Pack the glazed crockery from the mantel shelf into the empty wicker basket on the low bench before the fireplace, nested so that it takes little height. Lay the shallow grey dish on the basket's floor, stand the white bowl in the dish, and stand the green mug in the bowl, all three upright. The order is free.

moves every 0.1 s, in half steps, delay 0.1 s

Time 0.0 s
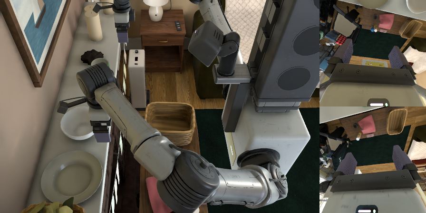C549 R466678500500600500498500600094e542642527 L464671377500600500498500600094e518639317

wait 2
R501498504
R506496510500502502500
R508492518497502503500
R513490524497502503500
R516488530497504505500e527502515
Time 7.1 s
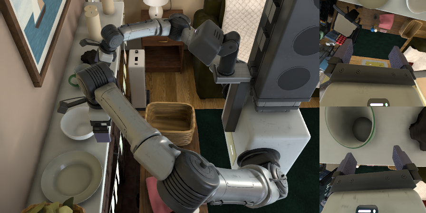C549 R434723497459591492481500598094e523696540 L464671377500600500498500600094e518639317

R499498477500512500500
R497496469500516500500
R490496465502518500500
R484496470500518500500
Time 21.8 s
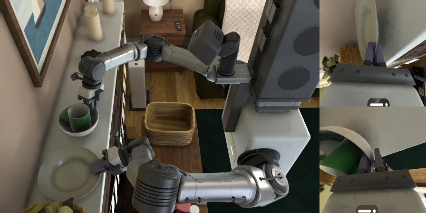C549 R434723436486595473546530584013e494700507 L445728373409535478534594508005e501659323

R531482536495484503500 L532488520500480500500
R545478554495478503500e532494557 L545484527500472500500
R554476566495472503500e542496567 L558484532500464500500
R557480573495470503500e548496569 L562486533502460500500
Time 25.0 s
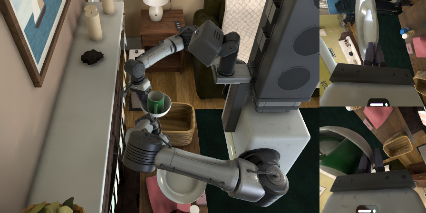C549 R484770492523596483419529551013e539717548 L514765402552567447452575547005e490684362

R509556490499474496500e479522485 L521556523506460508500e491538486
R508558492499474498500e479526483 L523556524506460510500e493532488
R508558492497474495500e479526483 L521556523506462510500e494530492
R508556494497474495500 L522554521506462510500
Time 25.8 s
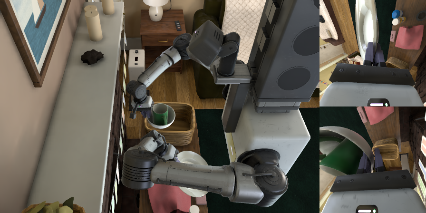C549 R487796489527596493405528516013e533727543 L523787411561578485424562517005e488698357

R499526504499484496500 L514528509503476507500
R499512504499490496500 L506516508501486504500
hold
R500496500502500492500 L500500502
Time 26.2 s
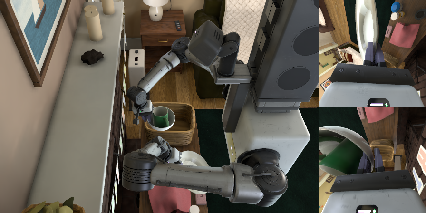C549 R488803489528596497404528504013e532730541 L526794413558581497419558504005e488700357

R500494500 L500498502500500498500
R500494500502500492500
L500500500
R500494502502500492500
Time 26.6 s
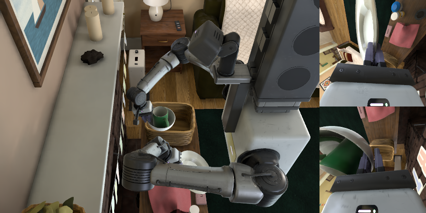C549 R488804489529596498405529504013e531730541 L526794414559581498419559504005e488700357

hold
hold
hold
hold
hold
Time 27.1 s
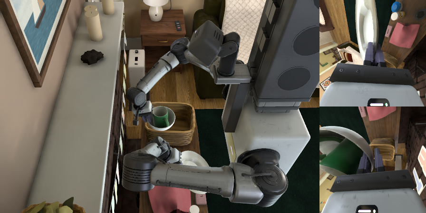C549 R488804489531595499405531504013e531730540 L526794414559581497419559504005e488700357

R502494500
hold
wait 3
B500497500
B500491500
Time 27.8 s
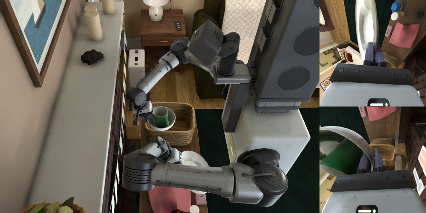C549 R488804489531595499405531504013e531730540 L526794414559581497419559504005e488700357

B500484500
B500477500
B500471500
B500465500
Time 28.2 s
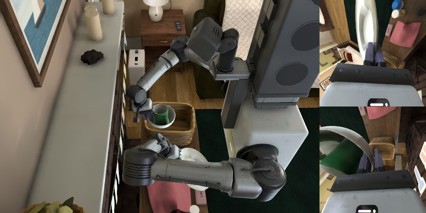C549 R488804495531595499405531504013e531730546 L526794419559581497419559504005e488700362

B500459500
B501453500
B501447500
B500443500
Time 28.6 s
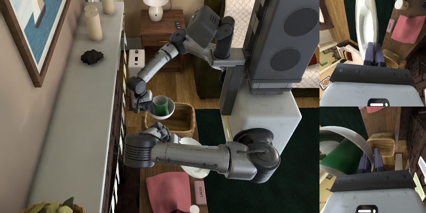C549 R487804511531595499405531504013e530730562 L526794435559581498419559504005e487700378

B500438500
B500435500
B500431500
B501428500
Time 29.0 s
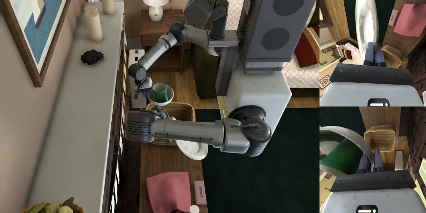C549 R487804536531595499405531504013e530730587 L525794460559581498419559504005e487700403

B501426500
B500424500
B500423500
R500494502 B501422500
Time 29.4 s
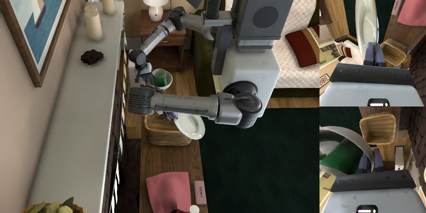C549 R486804566531595499405531504013e529730617 L524794490559581498419559504005e486700433

B501421500
B500422500
B500424500
B501425501
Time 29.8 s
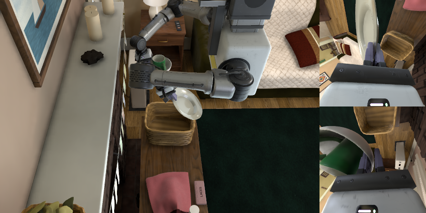C549 R485804598531595499405531504013e528730649 L523794522559581498419559504005e485700465

B501427501
B500430500
B500434499
B500438500
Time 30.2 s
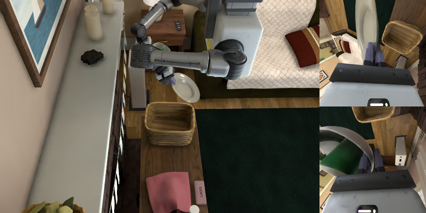C549 R484804628531595499405531504013e527730679 L522794552559581498419559504005e484700495

B500442500
B500446500
B501452500
B501458500
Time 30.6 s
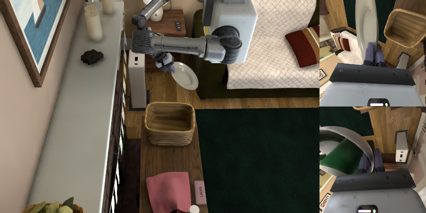C549 R483804652531595499405531504013e526730703 L522794576559581498419559504005e483700519

B500464500
B499469500
B500475500
B501482500
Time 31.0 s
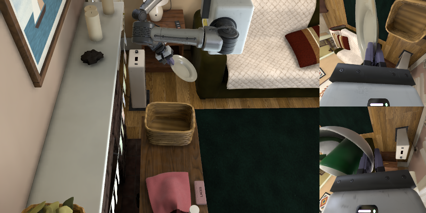C549 R483804668531595499405531504013e526730719 L521794592559581498419559504005e483700535

B500490500
hold
hold
hold
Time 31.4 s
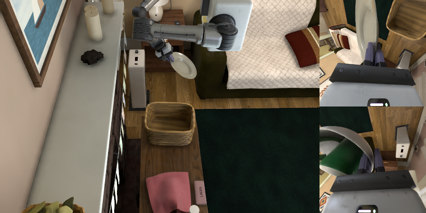C549 R483804673531595499405531504013e526730724 L521794597559581498419559504005e483700540

hold
hold
hold
hold
R498498501 L500502500
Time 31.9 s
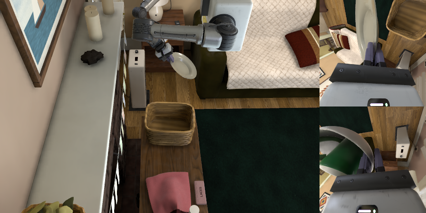C549 R483804672531595499405531504013e526730724 L521794597559581498419559504005e483700540

R498504501e500508500 L500510500e500510500
R500512500e500516502 L498518501e500518500
R502518500e501524502 L500524502e500526498
R500524500e500530502 L500528502e500532498
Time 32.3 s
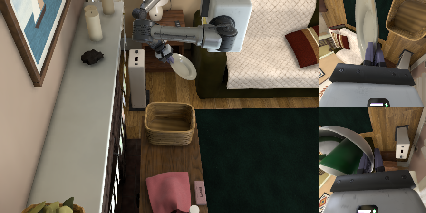C549 R483807673531595499405531504013e526732724 L521797597559581498419559504005e483702540

R498532500e500536500 L500536500e500538498
R498540500e498540500 L500544500e500544500
R500544500e500544500 L500548500e500548500
R500550502e498548500 L498556501e500554500
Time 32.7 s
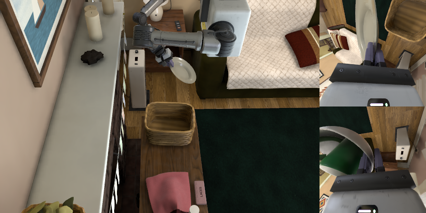C549 R483815672531595499405531504013e526740723 L521805597559581498419559504005e483710540

R500546500e500548500 L498552500e500552500
R498542500e500546500 L500548500e500548498
R498536500e500542500 L500542502e500544498
R500534502e500538502 L500538502e500542498
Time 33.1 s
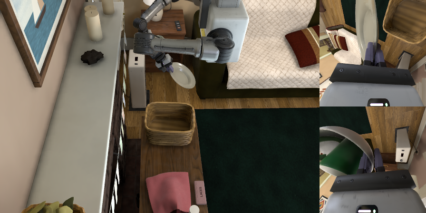C549 R482825672530595499405531504013e526750723 L521816597559581498419559504005e483720540

R500538500e500540502 L498542501e500544498
R500540500e500544500 L498546500e500546498
R498538500e500542500 L500544500e500544500
R500534502e500538502 L500540502e500540500
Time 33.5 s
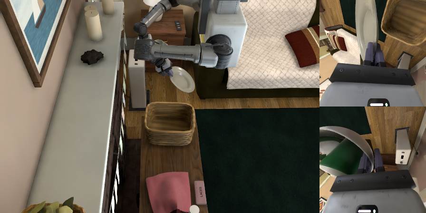C549 R483834672531595499405531504013e526759723 L521825596559581498419559504005e483729540

R498538501e500542502 L498542501e500544498
R500540500e500546500 L498546500e500548498
R500540500e500544500 L500544500e500546498
R500536500e500540502 L500542502e500544500
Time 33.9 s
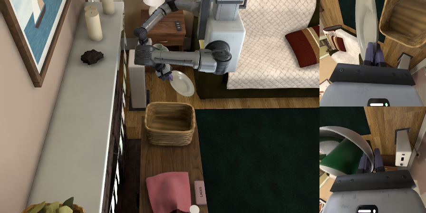C549 R483843672531595499405531504013e526768723 L521834596559581497419559504005e483738540

R498538501e500542502 L500544502e500546500
R498542500e500546500 L500546502e500548498
R500542500e500544500 L500544500e500546498
R500538500e500540500 L498542500e500544498
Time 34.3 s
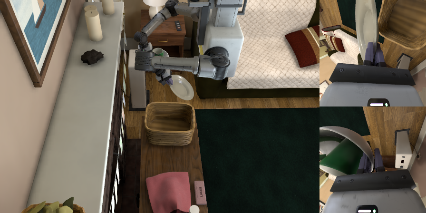C549 R482853672531595499405531504013e526777723 L521843597559581498419559504005e483748540

R500532502e500536502 L498538500e500538498
R498536501e500540502 L498542501e500542500
R500540500e500544500 L500546502e500546500
R500536500e500540500 L500542502e500544498
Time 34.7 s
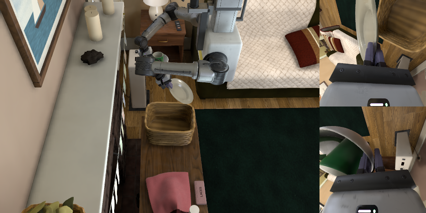C549 R482862673531595499405531504013e526786723 L521852597559581498419559504005e483756540

R500532500e500536502 L500536500e500538498
R498536501e500540502 L498540501e500542498
R498540501e500544500 L498544501e500546498
R500538500e500540500 L500542500e500544498
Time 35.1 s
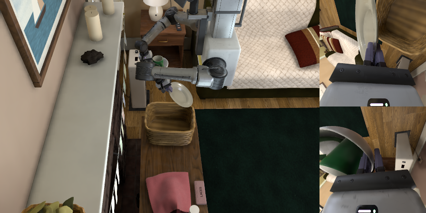C549 R482870673531595499405531504013e526795723 L521861597559581498419559504005e483765540

R500532500e500536502 L500538500e500538498
R498536500e500540502 L498542500e500544500
R498538501e500542502 L498544501e500546500
R500540502e500544500 L500544502e500546498
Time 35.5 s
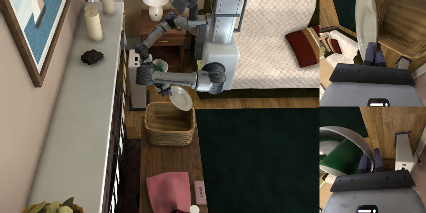C549 R482879672531595499405531504013e526803723 L521869597559581498419559504005e483774540

R500538502e500542500 L500542502e500544500
R500538500e500540500 L500542502e500544500
R498534500e500538502 L498538500e500540498
R498536500e500542502 L500542500e500544498
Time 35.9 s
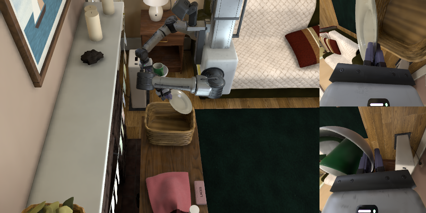C549 R483888673531595499405531504013e526812723 L521878597559581498419559504005e483783540

R498538501e500544502 L500544502e500546498
R500538500e500544502 L500544502e500546498
R500530500e501540502 L498536501e500540498
R500524502e501534502 L498528500e499532496
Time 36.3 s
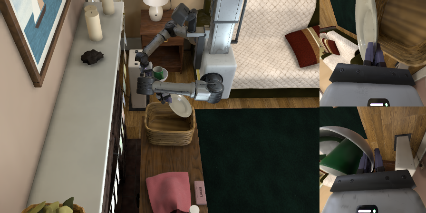C549 R483897672531595499405531504013e525822723 L521887597559581498419559504005e483792540

R498516501e500522502 L500522500e500524498
R498510501e500516500 L500516500e500518500
R498502501e500508500 L500508502e500510500
R500500502e498502500
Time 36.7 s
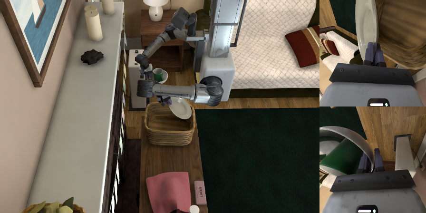C549 R483901673531595499405531504013e526827724 L521891597559581497419559504005e483797540

Re498498500
hold
hold
L499510498500500500508
L499524496
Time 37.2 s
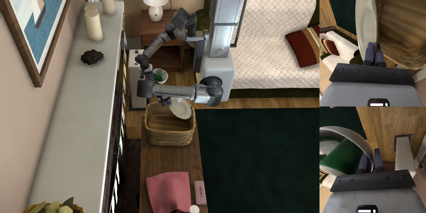C549 R483901673531595499405531504013e526828724 L521891597559581498419559504005e483797540

L502552492e500556490
L502576492e504592476
L501596494e512622468
L499606496e522632466
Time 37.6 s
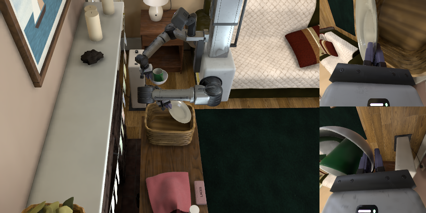C549 R482901673531595499405531504013e526828724 L521903595559581497419559504005e483808538

L500610498e531626474
L500610500e539620484
L500608502e541604499
L498608501e545592510
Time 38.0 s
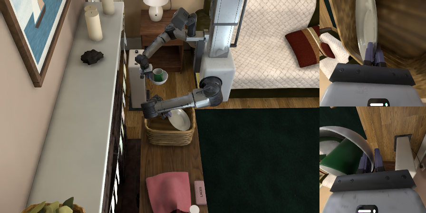C549 R483901673531595499405531504013e526828724 L522926595559581497419559504005e489833533

L498602501e549588511
L498596501e550580514
L500576500
L500556502
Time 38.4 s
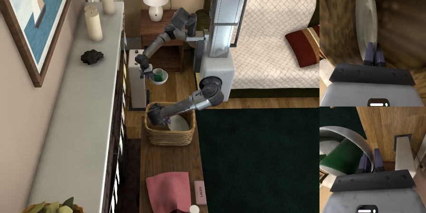C549 R483901673531595499405531504013e526828724 L522946594559581497419559503005e498852535

L493542503
L489534502500500502500
L485530503501500504500
L481530502501500506500
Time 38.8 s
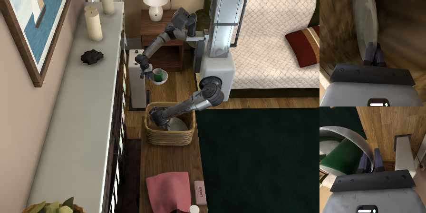C549 R482901673531595499405531504013e526828724 L521955595559581497419559504005e504859539

R500494500 L475538502501498513500
L473544502502498519508
L475548502502500527508
L477552503501500533508e518516504
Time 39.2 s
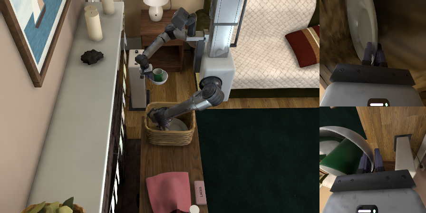C549 R482901672531595499405531504013e526828724 L517960595559581498419559504010e508862543

L481556502501498539508e516516500
L487554501502498537508e514514501
L494552501502498535508e512512503
L501546502501500531508e514514501
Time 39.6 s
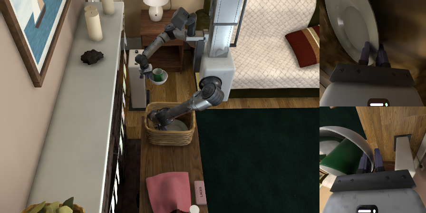C549 R482901672530595499405531504013e526828724 L512967595547588499412547504020e511865544

L504536501500500527508e511512498
L500528500499500522519e509510496
hold
hold
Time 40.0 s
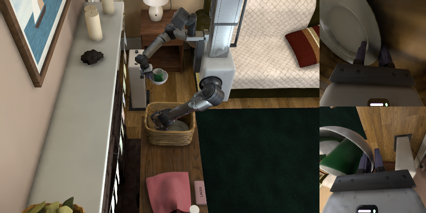C549 R483901672531595499405531504013e526828724 L514973595538592498408538504038e514868545

hold
hold
hold
hold
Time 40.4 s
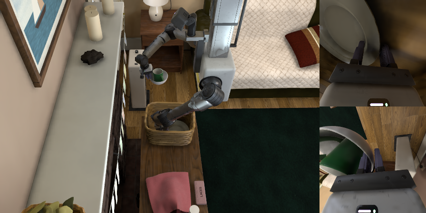C549 R482901673531595499405531504013e526828724 L513973595535594498407535504042e514868544

L498496501
L493488503500500502500
L487472501501500504500
L485456501
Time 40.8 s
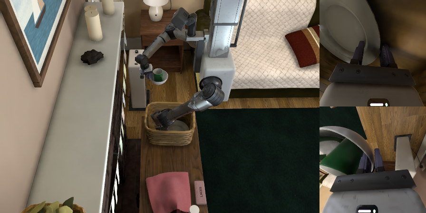C549 R483901673531595499405531504013e526828724 L513971595534594498406534504042e513868544

L484434500
L483416502500500502500
L485400503
L489392502
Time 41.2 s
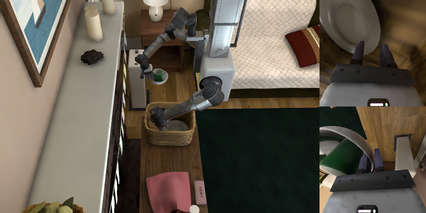C549 R483901672531595499405531504013e526828724 L510957595532595499405532504042e504859537

L490388500
L490386500
R501494494 L491394494
R506496483 L492404482500500498540e468430462
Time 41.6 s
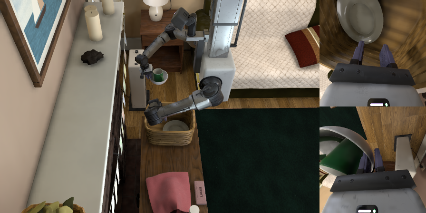C549 R483901672531595499405531504013e526828724 L508934595532595499405532504042e494845530

R518498459 L496428454500500498540
R530500433 L497452425500500500540
R539502413 L500472402498500500540
R544502401 L503482392499500498540
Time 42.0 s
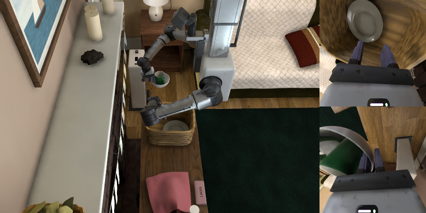C549 R487902663530595499405530505013e524830722 L507921584532595499405532504050e489832519

R544502399 L502486387500500498539
R544502399 L502488387
R544502399e464534451 L502488387e535478395
R546502398e462536444 L501488389e545484394
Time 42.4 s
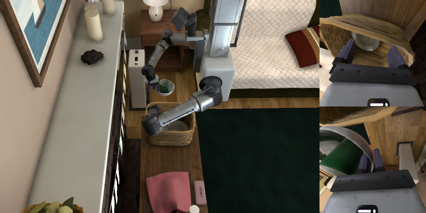C549 R496903642530595499405530505013e519837714 L508918561532595499405532504088e492826498

R546502398e463538438 L502488387
R544502397e465542430 L502488387e561484399
R544502397e468542427 L502488396e567488407
R544502399e471542421 L501490406
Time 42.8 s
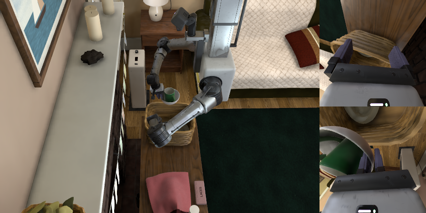C549 R505905621530595499405530505013e512845702 L508915538532595499405532504094e503822477

R546504402e474540418 L501492434
R541506405e479540415 L499494461
R535522420e489538424 L499498485
R529542439
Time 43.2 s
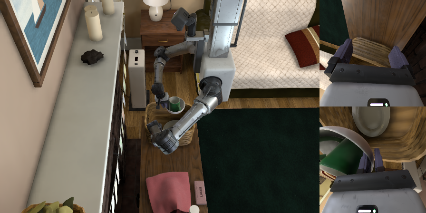C549 R514907601530595499405530505013e506854685 L508913526532595499405532504094e512820465

R516570467
R507588487
R500602500
R500604502
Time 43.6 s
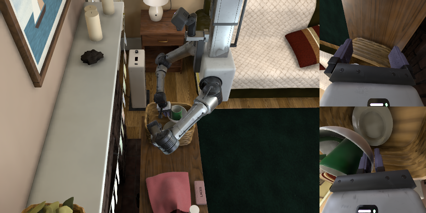C549 R517923595530595499405531504013e509862675 L508914526532595499405532504094e512819465

R500606502
R498604500
R500602502
R500592502e521526464
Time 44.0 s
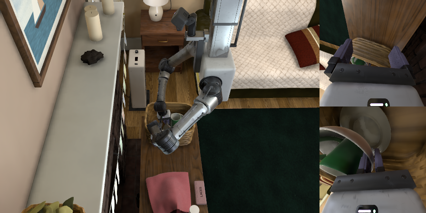C549 R517946594530595499405530504013e515869670 L508914526532595499405532504094e512819465

R500572502e516520469
R498552501e510514474
R498534501e508510481
R500522502e505506487
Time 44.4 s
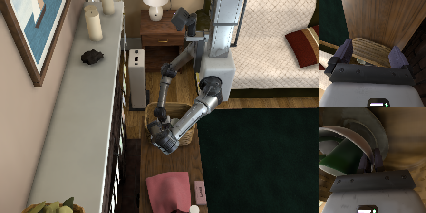C549 R517962595530595499405531504013e519874663 L508914526532595499405532504094e512819465

R500510500
R500508500500500500510
hold
hold
